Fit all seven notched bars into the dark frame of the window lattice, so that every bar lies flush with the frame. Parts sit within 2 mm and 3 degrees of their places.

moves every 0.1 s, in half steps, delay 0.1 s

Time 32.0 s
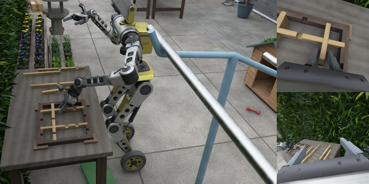C533 R389690755440507420420506560110e471738810 L404762589444582484474500596034e500691581

L496442516
L492426544
L485432578501500498500
L481452608502500496500
L477472624e426506510
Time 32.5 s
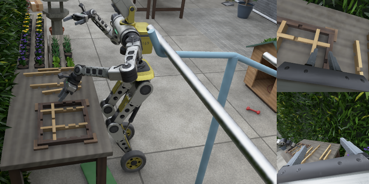C533 R389690755440507420420506560110e471738810 L402748601445582485473500596034e499688580

L477482628499500497500e411508518
L477486631499500497500e401512528
L477486631502500496500e394510541
L476488630e394508550
L477488628501502498500e393508565
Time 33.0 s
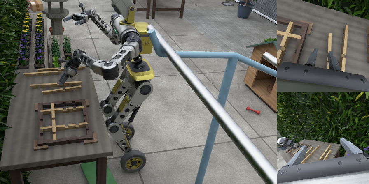C533 R389690755440507420420506560110e471738810 L395742639447584486473500596034e469691590

L477488628501502498500e395506578
L478486629502500496500
L477486631
L477486631502500496500
L476486630
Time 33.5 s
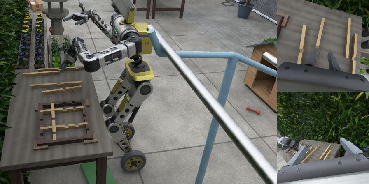C533 R389690755440507420420506560110e471738810 L389739673450585486474500596034e443692614

L476486630501502498500
L478488629501502498500
L480488623501502498500
L483488604501500498500
L487492575
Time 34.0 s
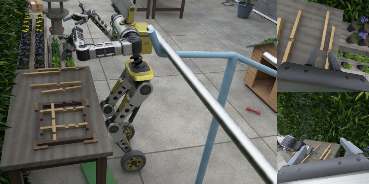C533 R389690755440507420420506560110e471738810 L384736703451586487474500597034e433692639

L493496542
L498498517
hold
hold
hold
hold
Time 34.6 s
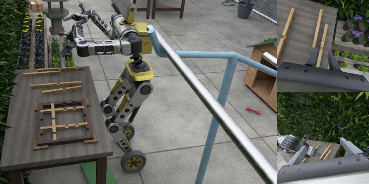C533 R389690755440507420420506560110e471738810 L383735711451586487474500597034e431691649

L498520499501500498500
L498544499
L498574499501500498500
L500594500501500498500
L500596500
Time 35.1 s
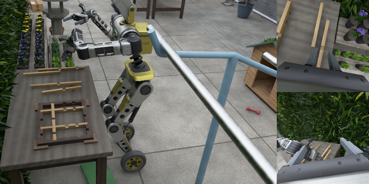C533 R389690755440507420420506560110e471738810 L382749711453587487474500596034e432698650

L502582501501502498500
L502556501
L500532500
L500514500
L500504500
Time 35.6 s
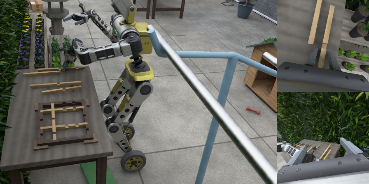C533 R389690755440507420420506560110e471738810 L383763711453588488475500597034e434704651

hold
hold
L500500500500500500466
hold
L500500500
hold
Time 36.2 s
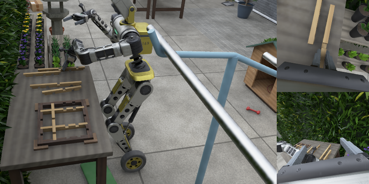C533 R389690755440507420420506560110e471738810 L382763711453588488475500597015e434705651

L500488500
L500468500
L499448481500506500500
L496434448500514500500
L495442411500524500500
L497468387500534500500e529470370
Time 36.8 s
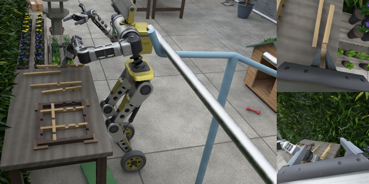C533 R389690755440507420420506560110e471738810 L382753706453588490479499598015e433700644

L500490373500538500500e548474360
L506500370499540497500e567484363
L513502371499540497500e578488376
L515502370500538500500e590488387
L522502371500538500500e597484400
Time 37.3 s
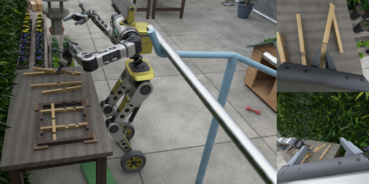C533 R389690755440507420420506560110e471738810 L383749674453588507514499599015e447694609

L526502371500540500500e600484415
L532502372500540500500e602482428
L537502372500540500500
L542502375498540499500
L547504378498542499500
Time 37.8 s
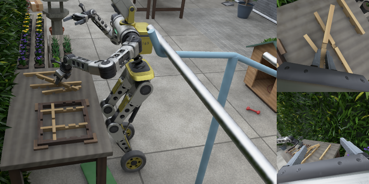C533 R389690755440507420420506560110e471738810 L392749636459588525550499586015e478689585

L552502378500542500500
L558502379500540500500
L562502384500540500500
L566502386500540500500
L570502386500540500500
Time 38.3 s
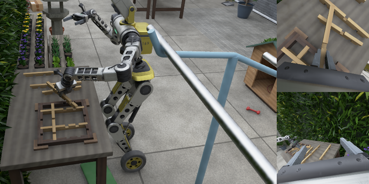C533 R389690755440507420420506560110e471738810 L407750604470587538578499563015e495689581

L574502388500540500500
L576506391499538502500
L575512397500536500500
L563518416500530500500
L543526446498522499500
